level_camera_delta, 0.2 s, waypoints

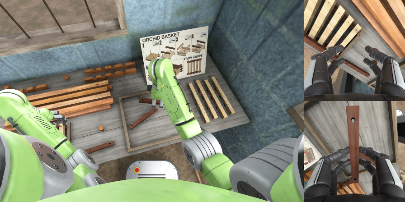R 32 660 348, 0 100 0, -12 0 -99, 15, tips 18 -15 146, 18 16 146, -18 16 146, -18 -15 146. L -461 662 209, 0 100 0, 56 0 83, 51, tips 19 34 147, 18 -34 146, -18 -34 147, -18 34 146. Base. Head 0 62. Camera 1601, 0 88 47, 100 0 0

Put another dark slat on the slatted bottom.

R502500500500500500485t500525487i500465479m500464479r500535479 L502499500500500500501t500500500i500499500m500500500r500499500 B497512504 E500500
